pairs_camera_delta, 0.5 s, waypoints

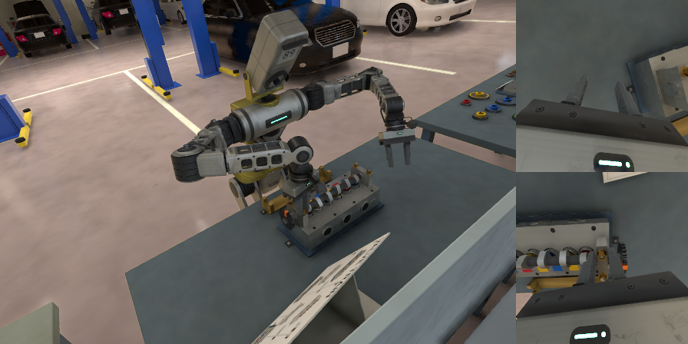R 137 111 856, 13 81 57, -72 48 -51, 22. L 519 -34 1026, 15 99 9, -99 14 4, 50. Base. Camera 758, -14 -81 -57

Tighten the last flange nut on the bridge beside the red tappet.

R: position x=+0 y=+0 z=+0 rotation rx=-8.4 ry=-49.8 rz=-35.4
